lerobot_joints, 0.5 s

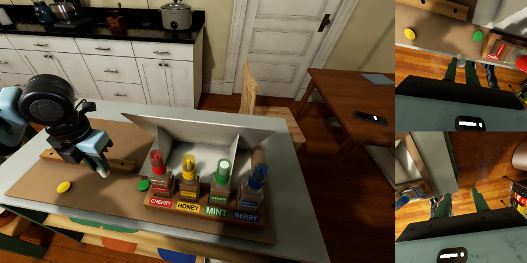R joints 129 84 -84 116 -77 110 -136, 360 -442 321, 0 0 -100, -17 -98 0, 49. L joints 107 57 -84 121 91 -94 53, 414 253 199, 0 0 -100, -19 -98 0, 21. Torso joints 456. Base. Head -1 45. Camera 165 -1 574, 71 -1 -71, -2 -100 0
{"right_j1.pos": 128.5, "right_j2.pos": 83.8, "right_j3.pos": -84.3, "right_j4.pos": 115.8, "right_j5.pos": -77.4, "right_j6.pos": 110.5, "right_j7.pos": -135.5, "right_grip.pos": 44, "left_j1.pos": 107.5, "left_j2.pos": 57.0, "left_j3.pos": -83.9, "left_j4.pos": 121.0, "left_j5.pos": 90.6, "left_j6.pos": -93.9, "left_j7.pos": 53.2, "left_grip.pos": 19, "t1.pos": 455.8, "forward.pos": 0.0, "left.pos": 0.0, "turn_left.pos": 0.0, "pan.pos": -0.9, "tilt.pos": 45.0}

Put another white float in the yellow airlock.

{"right_j1.pos": 128.5, "right_j2.pos": 83.8, "right_j3.pos": -84.3, "right_j4.pos": 115.8, "right_j5.pos": -77.4, "right_j6.pos": 110.4, "right_j7.pos": -135.6, "right_grip.pos": 44, "left_j1.pos": 117.3, "left_j2.pos": 38.2, "left_j3.pos": -80.4, "left_j4.pos": 123.4, "left_j5.pos": 102.5, "left_j6.pos": -98.4, "left_j7.pos": 76.5, "left_grip.pos": 13, "t1.pos": 455.9, "forward.pos": 0.0, "left.pos": 0.0, "turn_left.pos": 0.0, "pan.pos": -0.9, "tilt.pos": 45.0}
